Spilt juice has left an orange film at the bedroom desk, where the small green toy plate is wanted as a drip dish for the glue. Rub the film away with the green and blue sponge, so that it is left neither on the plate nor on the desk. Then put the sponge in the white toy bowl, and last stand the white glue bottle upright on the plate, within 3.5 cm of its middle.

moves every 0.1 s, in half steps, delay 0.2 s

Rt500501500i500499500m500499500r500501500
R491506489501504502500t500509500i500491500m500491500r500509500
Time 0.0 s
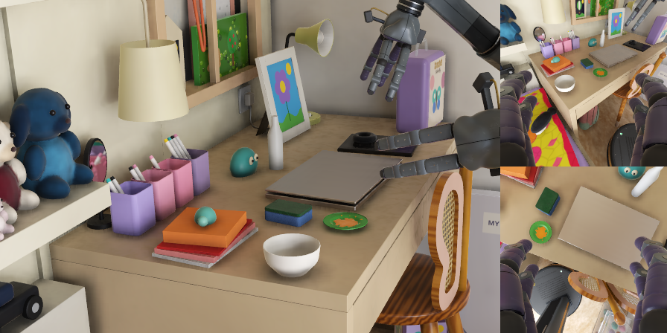C518 R572595682462592501505501600151t522413676i522587676m478587676r478413676e675599713 L569589529458536583589502545151t522588676i522412676m478412676r478588676e677634489

R477516474501508502500t500512500i500488500m500488500r500512500
R459528457502514503500t500510500i500489500m500489500r500511500
R444538441503518508500t500507499i500490499m500490499r500510499
R438542433504520510500t500505500i500489500m500489500r500511500
R437542431504522510500t500505500i500489500m500489500r500511500
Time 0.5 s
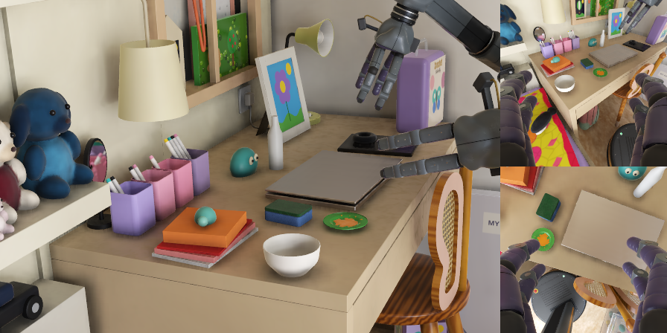C518 R565599676460592505513500599129t522426676i522574676m478574676r478426676e671597715 L569589529458536583589502545151t522588676i522412676m478412676r478588676e677634489

R437542431503522508500t500507500i500488500m500488500r500512500
R437542431501520509500t500508500i500489500m500489500r500511500
R437540434501518509500t500509500i500489500m500489500r500511500e388446514
R440538436501518509500t500509500i500495500m500495500r500505500e381450499
R445536440501518509500t500509500i500496500m500496500r500504500e386446492
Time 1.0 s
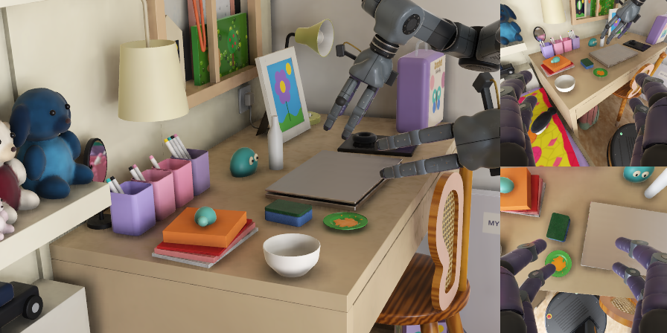C518 R548611658456588517533499594100t522436676i522556676m478556676r478444676e646584724 L569589529458536583589502545151t522588676i522412676m478412676r478588676e677634489

R453534452503514508500t500504500i500499500m500499500r500501500e403438488
R459532465502512506500t500502500i500490499m500490499r500510499
R464532469499512506500i500499500m500499500r500501500
R461542472499512506500t500504500i500496500m500496500r500504500
R458554479500510504500i500504500m500504500r500496500
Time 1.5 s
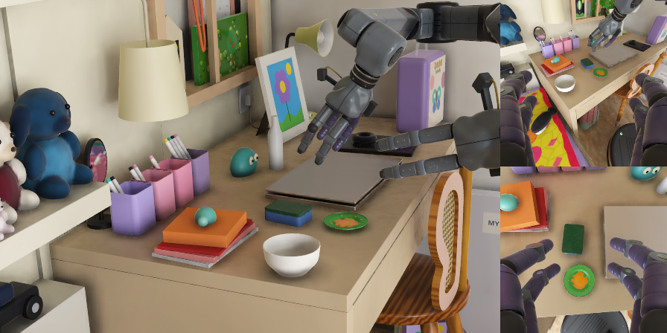C518 R534621645454585526548499588082t522445676i522547676m478547676r478453676e616565722 L569589529458536583589502545151t522588676i522412676m478412676r478588676e677634489

R460560485500510504500i500503500m500503500
R469556496499508503500
R479546504498504501500
R489524505
hold
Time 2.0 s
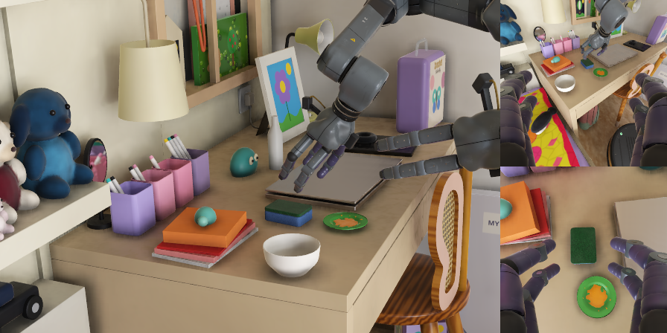C518 R525634641454583532556499583082t522449676i522550676m478550676r478450676e597543711 L569590529458536583589502545151t522588676i522412676m478412676r478588676e677634489

hold
hold
R493518507504498507500
R484540512507498512500
R477554517509498514500
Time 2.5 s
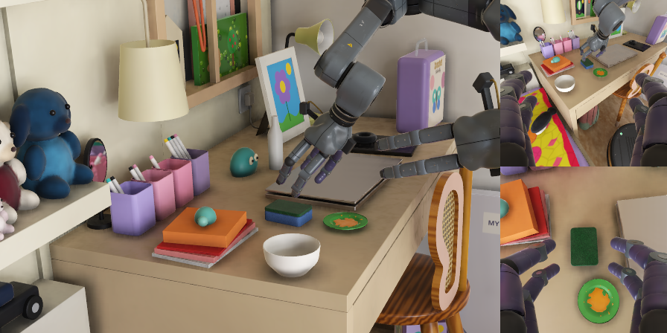C518 R523638642453583531556500583082t522449676i522550676m478550676r478450676e596543710 L569589529458536583589502545151t522588676i522412676m478412676r478588676e677634489

R477560517507498512500e461480461
R482556513505498508500e461474456
R485542510e468474461
R491532508e477484472
R493522507e484488479
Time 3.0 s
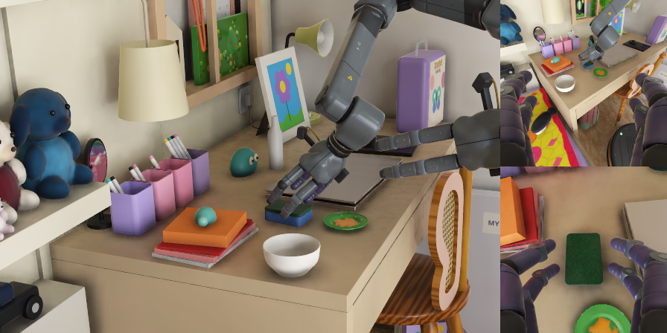C518 R518651646445576536555500584082t522449676i522550676m478550676r478450676e587538701 L569589529458536583589502545151t522588676i522412676m478412676r478588676e677634489

hold
R500502500
R502500499
hold
Rt500512500i500489500m500489500r500511500
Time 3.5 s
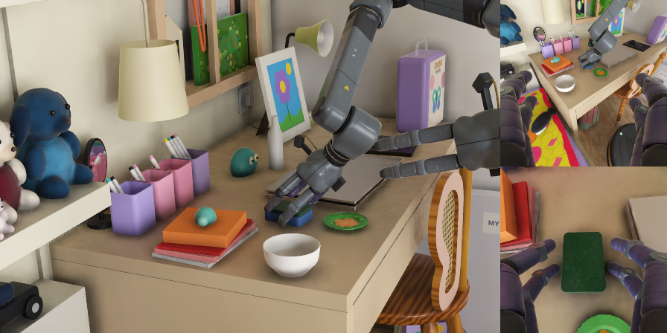C518 R516656647445575536555500584082t522449676i522550676m478550676r478450676e583535696 L569589529458536583589502545151t522588676i522412676m478412676r478588676e677633489

Rt500516501i500491501r500510501
Rt500515501i500491501m500490501r500510501
Rt500515500i500491501m500491500r500509500
Rt500516499i500491500m500490500r500510500
Rt500512499i500490500m500490500r500510500
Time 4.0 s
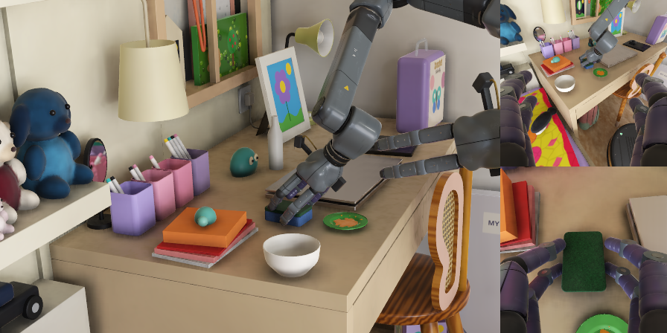C518 R516656647445575536555500584055t522466677i522540677m478540677r478459677e583535696 L569589529458536583589502545151t522588676i522412676m478412676r478588676e677633489

Ri500490500m500490500r500510500
Ri500490500m500489499r500511499
Ri500490499
Ri500492499
hold
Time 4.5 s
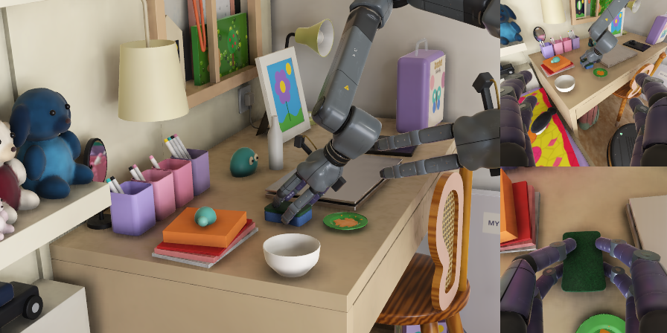C518 R516656647445575536555500584027t522480676i522526677m478532677r478466677e583535696 L569589529458536583589502545151t522588676i522412676m478412676r478588676e677633489

hold
R500500500
hold
hold
hold
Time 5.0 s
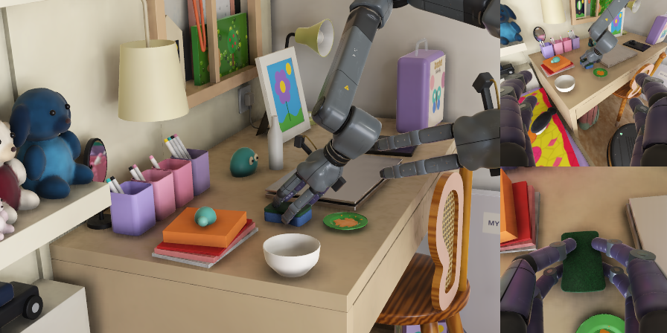C518 R516656647445575536555500584022t522480676i522522677m478531677r478467677e583535696 L569589529458536583589502545151t522588676i522412676m478412676r478588676e677633489

R500474500
R503448498499500498500
R522428491497500495500
R547424480495498492500
R569442471493498488500
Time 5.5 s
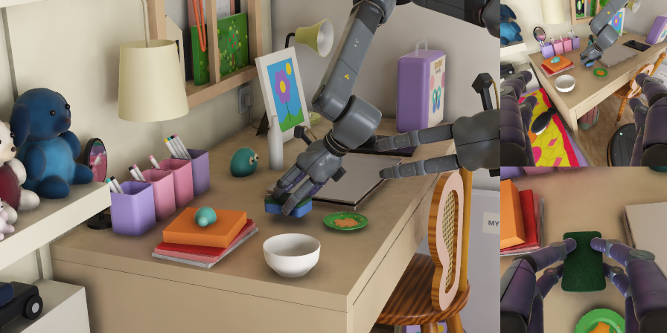C518 R517649646446576535554500584020t522480676i522520676m478531677r478468677e586534699 L569589529458536583589502545151t522588676i522412676m478412676r478588676e677633489

R585468463492498484500
R592482458492498484500
R594486457492498484500e518516517
R595486459492498484500
R598486460491498482500
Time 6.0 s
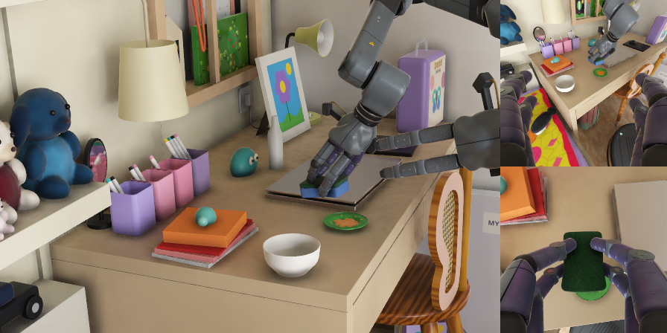C518 R539637637455585527552500585020t522480676i522520676m478531677r478468677e598535710 L569589529458536583589502545151t522588676i522412676m478412676r478588676e677633489

R598490460491498482500
R591498461491498482500
R568514469492498484500
R544526479493498488500
R522520491496500493500
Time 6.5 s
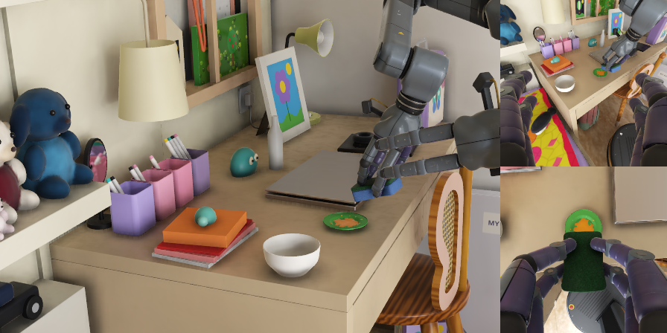C518 R564635625468593519550500587020t522480676i522520676m478531677r478468677e600538712 L569589529458536583589502545151t522588676i522412676m478412676r478588676e677634489

R508506497498500497500
hold
R500500500
hold
hold
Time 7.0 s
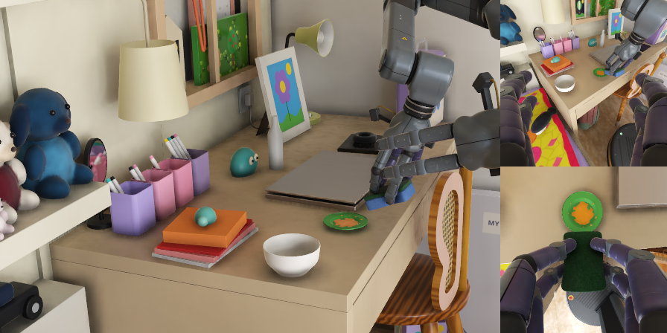C518 R569639624472595516550500587020t522480676i522520676m478531677r478468677e599538711 L569589529458536583589502545151t522588676i522412676m478412676r478588676e677634489

R485504507496500493500
R470510516493500485500
R455516526489500479500
R448522530484500475500
R452534525485500476500
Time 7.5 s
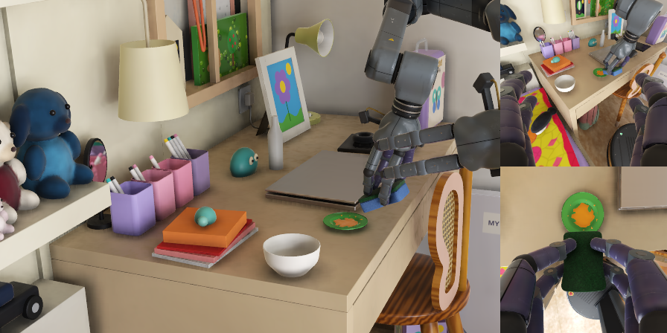C518 R565640626479597513549499587020t522480676i522520676m478531677r478468677e603544715 L569589529458536583589502545151t522588676i522412676m478412676r478588676e677634489

R461544520489500479500
R474552512492500484500
R490554504494500490500e477474486
R505536497e485492491
R511518495497500499500e496500498
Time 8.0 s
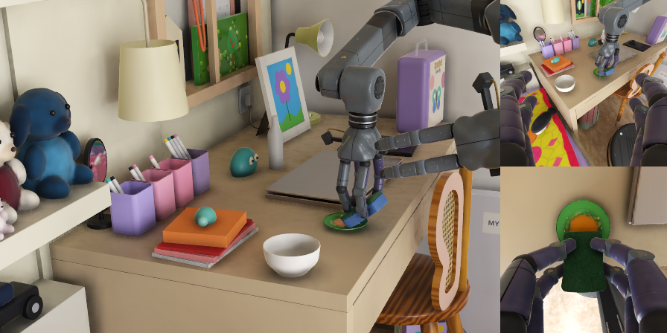C518 R555652631499600501549499587020t522481676i522520676m478531677r478468677e605550717 L569589529458536583589502545151t522588676i522412676m478412676r478588676e677634489

R498512504
R480510513
R470508519501502502500
R465508522502502503500
R465508522504500507500
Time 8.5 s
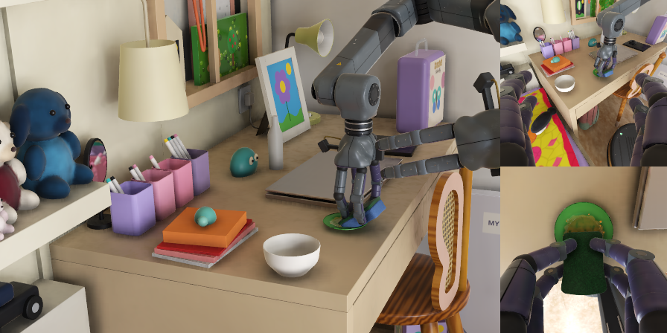C518 R553654632500600500549500587018t522481675i522519676m478531677r478468677e604549716 L569589529458536583589502545151t522588676i522412676m478412676r478588676e677633489

R468500520506500510500
R481464512
R494432506502500503500
R497448507506500510500
R495486510512500519500
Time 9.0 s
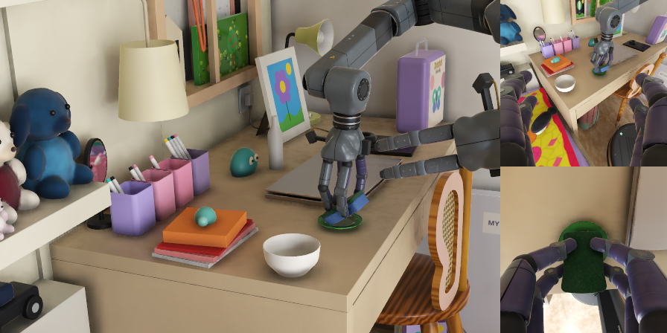C518 R545649636494600503550500587020t522481676i522519676m478531677r478468677e605550717 L569590529458536583589502545151t522588676i522412676m478412676r478588676e677633489

R495536508511500514500e484476494
R497568502e460434478
R489552505501500502500e463444476
R482520509499500503500e486480490
R494508506r500508498e499500498
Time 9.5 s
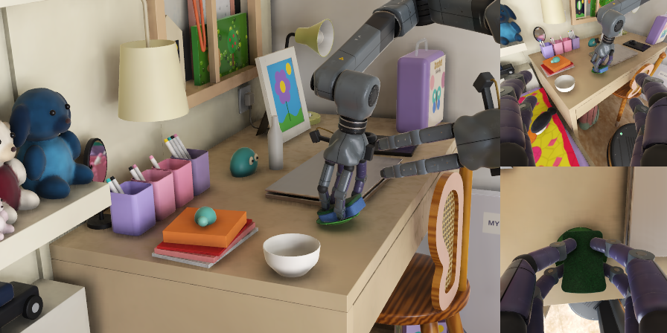C518 R544653638485598509550499587019t522481676i522519676m478531677r478468677e605550717 L569589529458536583589502545151t522588676i522412676m478412676r478588676e677634489

R512510497498500497500m500493498r500513497e500506500
R525510487496500493500m500488497r500511497
R531508482495500492500m500486497r500507499
R534506483494500490500m500487497r500505499
R533498484m500494498r500505499
